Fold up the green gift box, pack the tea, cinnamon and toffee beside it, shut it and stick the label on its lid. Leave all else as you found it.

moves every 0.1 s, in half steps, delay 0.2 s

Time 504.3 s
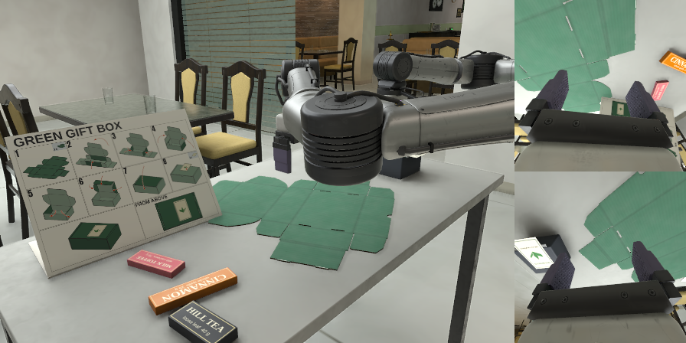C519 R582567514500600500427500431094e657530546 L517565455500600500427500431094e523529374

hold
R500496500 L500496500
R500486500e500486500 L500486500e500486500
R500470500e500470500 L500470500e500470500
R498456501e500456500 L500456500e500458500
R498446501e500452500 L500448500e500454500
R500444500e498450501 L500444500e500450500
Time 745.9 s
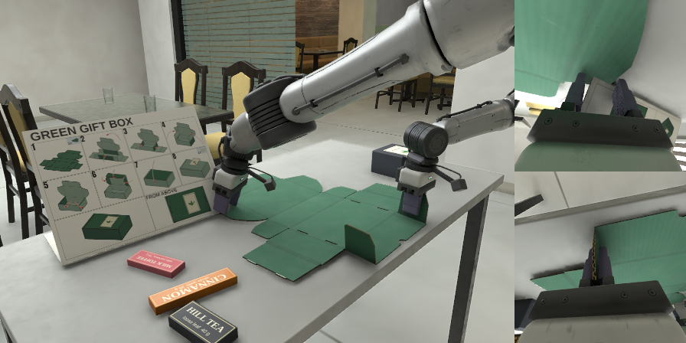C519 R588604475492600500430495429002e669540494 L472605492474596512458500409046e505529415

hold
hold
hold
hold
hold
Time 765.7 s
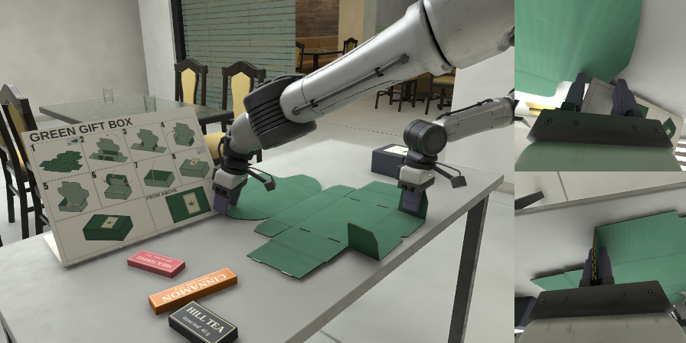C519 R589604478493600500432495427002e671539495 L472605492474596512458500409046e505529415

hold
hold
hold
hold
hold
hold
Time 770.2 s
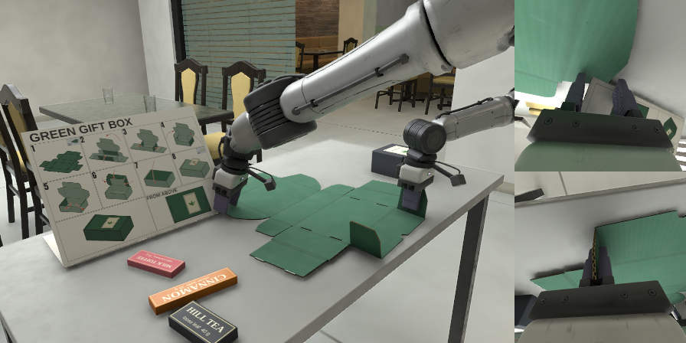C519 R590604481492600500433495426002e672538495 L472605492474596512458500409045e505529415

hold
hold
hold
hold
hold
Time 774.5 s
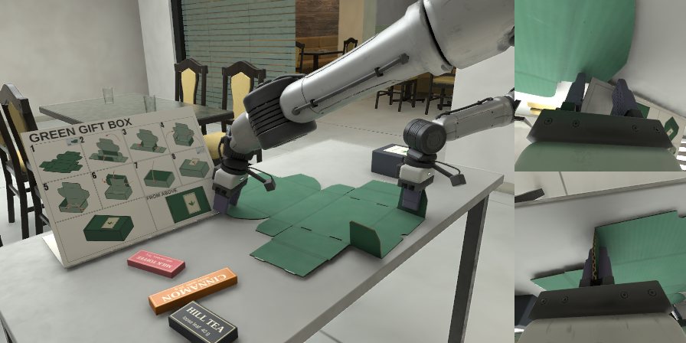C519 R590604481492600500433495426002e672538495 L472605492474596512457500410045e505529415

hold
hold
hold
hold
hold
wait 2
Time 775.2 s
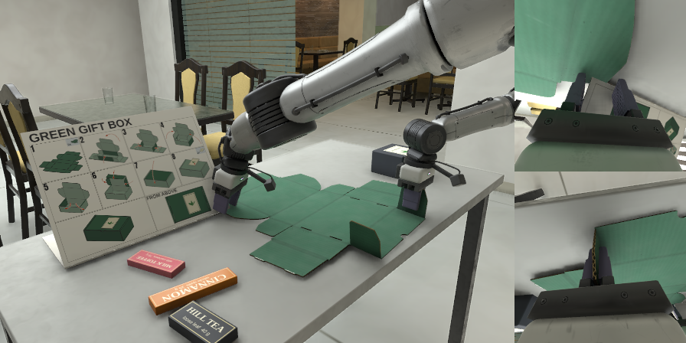C519 R590604481492600500433495426002e672538495 L472605493474596512457500410045e505529415

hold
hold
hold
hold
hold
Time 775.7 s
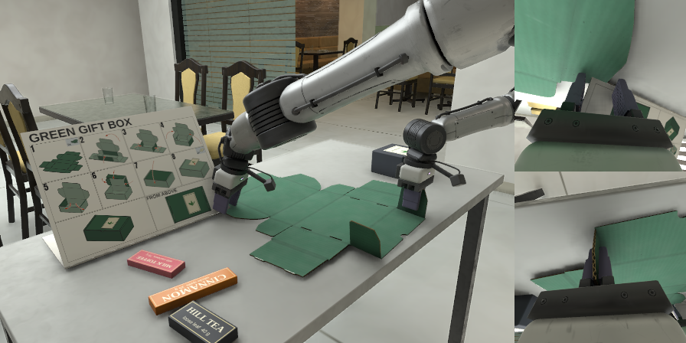C519 R590604481492600500433495426002e672538495 L472605493474596512457500410045e505529415

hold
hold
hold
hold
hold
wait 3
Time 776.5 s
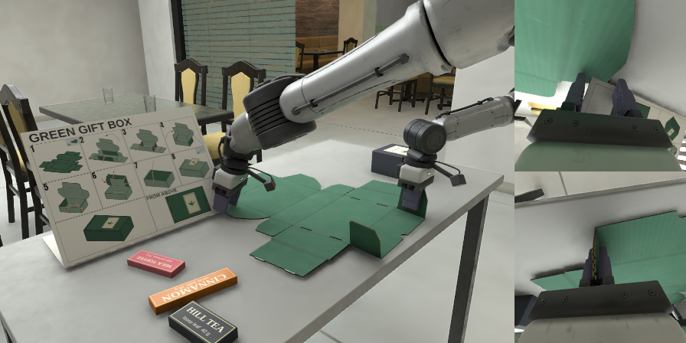C519 R590604481492600500433495426002e672538495 L472605493474596512457500410045e505529415

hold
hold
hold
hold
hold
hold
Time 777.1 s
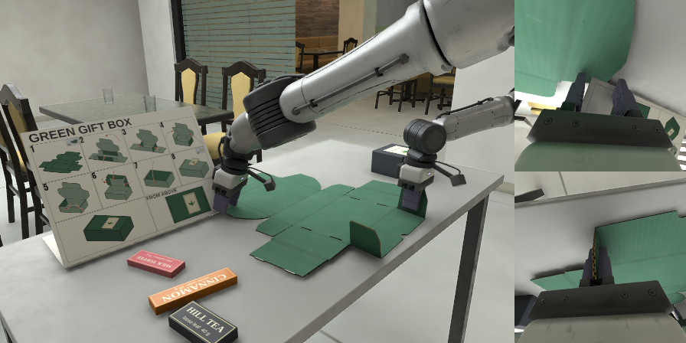C519 R590604481492600500433495426002e672538495 L472605492474596512457500410045e505529415

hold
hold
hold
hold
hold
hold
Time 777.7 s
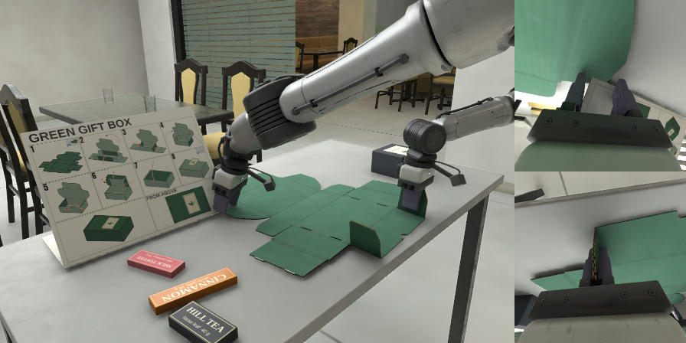C519 R590604481492600500433495426002e672538495 L472605492474596512457500410045e505529415

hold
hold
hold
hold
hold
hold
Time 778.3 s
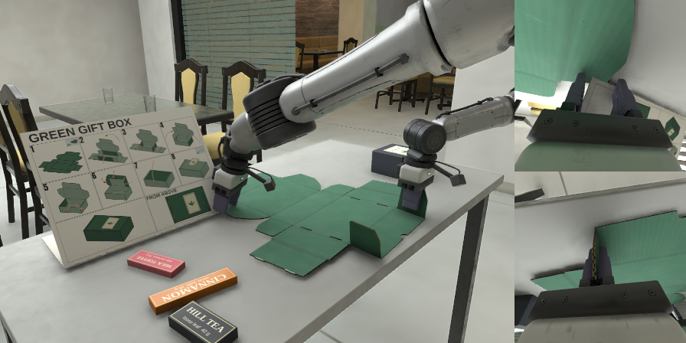C519 R590604481492600500433495426002e672538495 L472605492474596512457500410045e505529415

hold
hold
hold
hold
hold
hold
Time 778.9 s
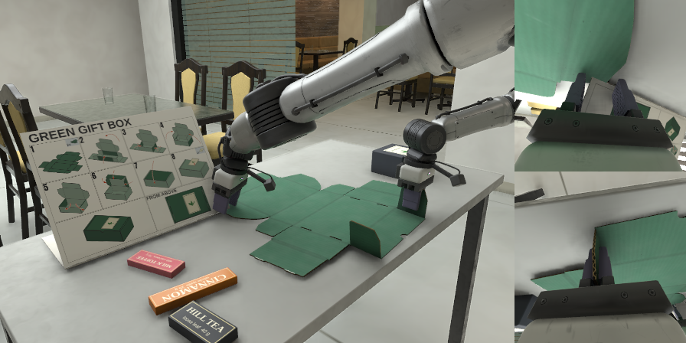C519 R590604481493600500433495426002e672538495 L472605492474596512457500410045e505529415

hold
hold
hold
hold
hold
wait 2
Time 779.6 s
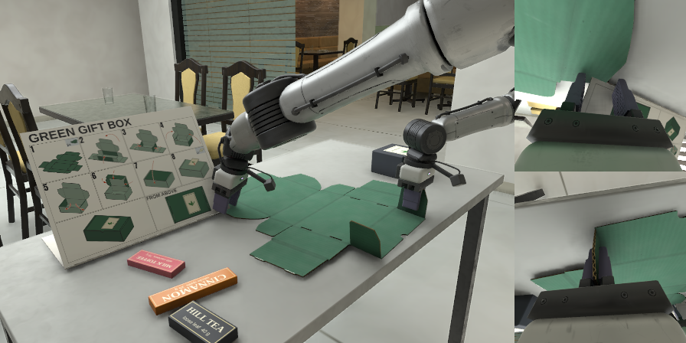C519 R590604481493600500433495426002e672538495 L472605492474596512457500410045e505529414

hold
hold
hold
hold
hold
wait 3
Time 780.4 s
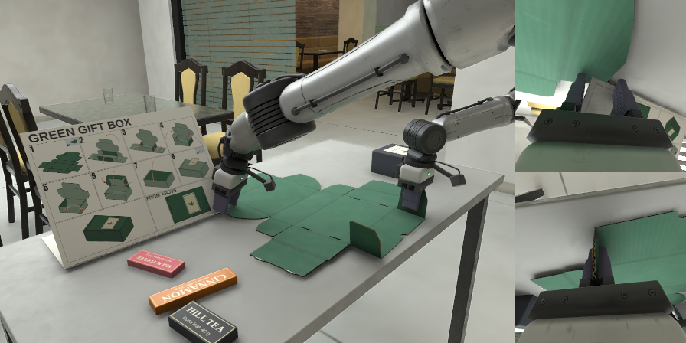C519 R590604481493600500433495426002e672538495 L471605492474596512457500410045e505529414

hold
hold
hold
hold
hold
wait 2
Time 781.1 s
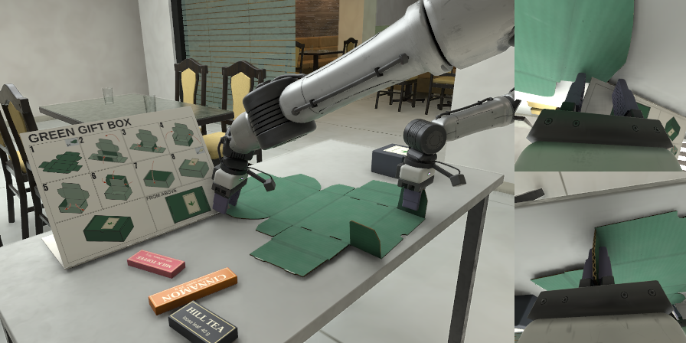C519 R590604481492600500433495426002e672538495 L471605492474596512457500410045e505529415

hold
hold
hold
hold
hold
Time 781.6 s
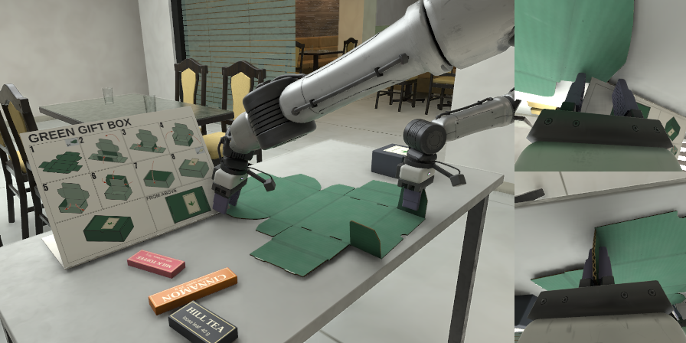C519 R590604481493600500433495426002e672538495 L471605492474596512457500410045e505529414

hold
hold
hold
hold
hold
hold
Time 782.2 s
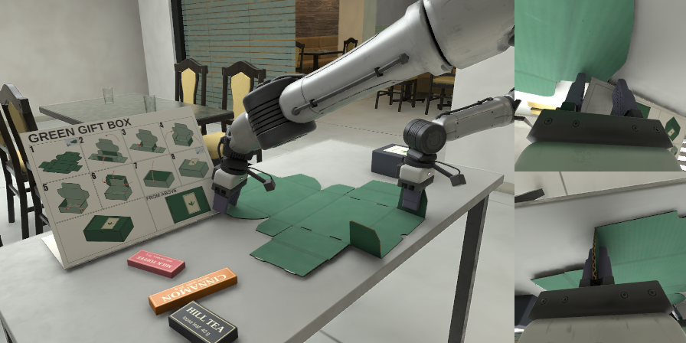C519 R590604481492600500433495426002e672538495 L471605492474596512457500410045e505529415

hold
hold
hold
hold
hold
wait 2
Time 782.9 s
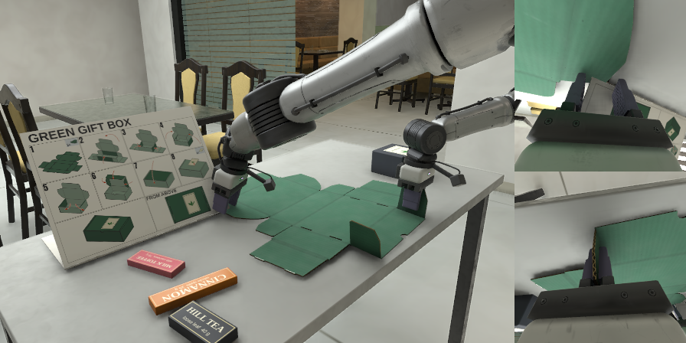C519 R590604481493600500433495426002e672538495 L471605492474596512457500410045e505529414

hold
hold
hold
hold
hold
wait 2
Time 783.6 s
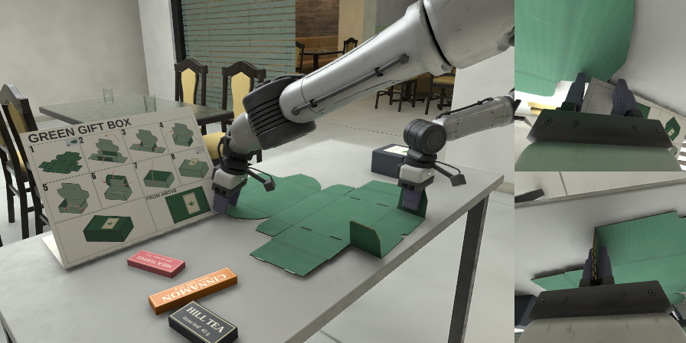C519 R590604481492600500433495426002e672538495 L471605492474596512457500410045e505529414

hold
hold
R538510506
R542510511500504483500
R543512516500502483500
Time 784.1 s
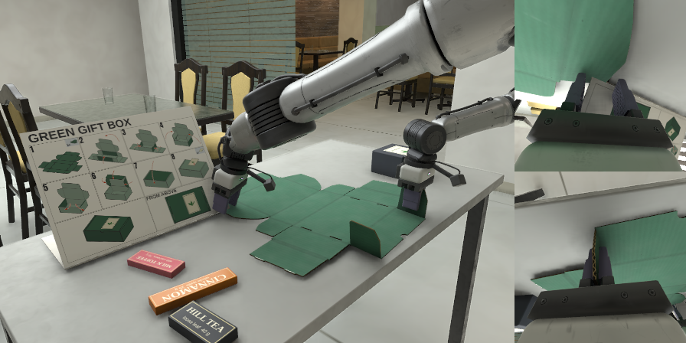C519 R590604481493600500433495426002e672538495 L471605492474596512457500410045e505529414

R544512515
R544512515502502484500
R544512515
R543512512
hold
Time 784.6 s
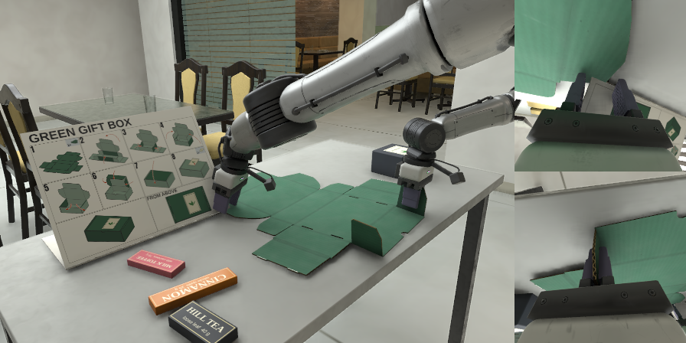C519 R591604484492600500435494425002e673537496 L472605493474596512458500409045e505529415

hold
hold
hold
hold
hold
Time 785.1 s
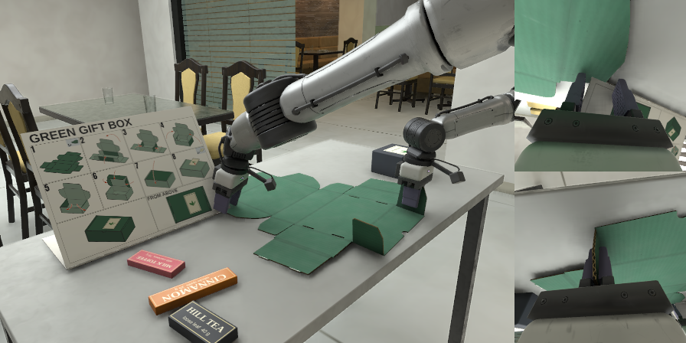C519 R591604485492600500435494424002e673537496 L472605493474596512458500409045e505529415

hold
hold
hold
hold
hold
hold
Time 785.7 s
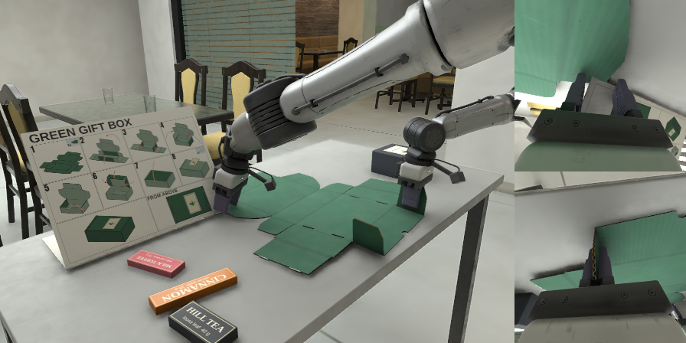C519 R591604485492600500435494424002e673537496 L472605493474596512458500409045e505529415

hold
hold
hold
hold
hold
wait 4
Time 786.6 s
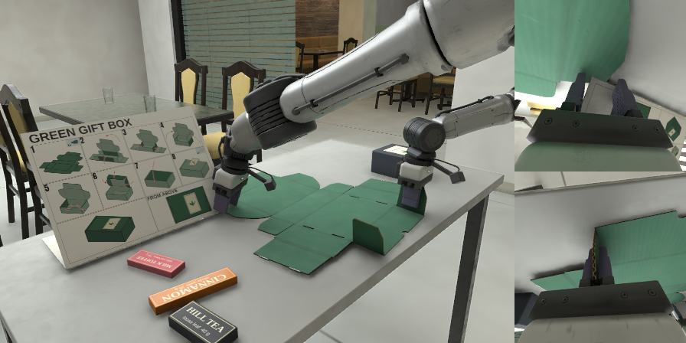C519 R591604485492600500435495424002e673537496 L472605493474596512458500409045e505529415

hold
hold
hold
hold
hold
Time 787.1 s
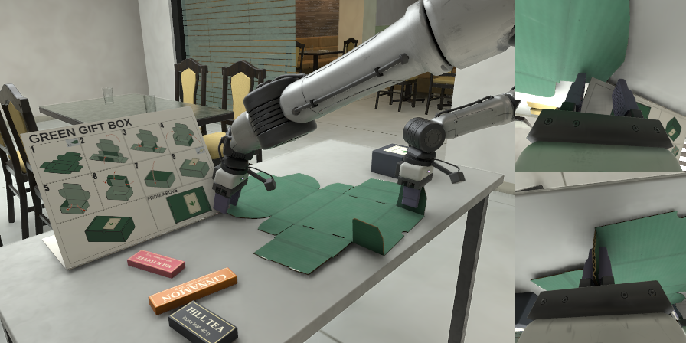C519 R591604485492600500435495424002e673537496 L472605493474596512458500409045e505529415

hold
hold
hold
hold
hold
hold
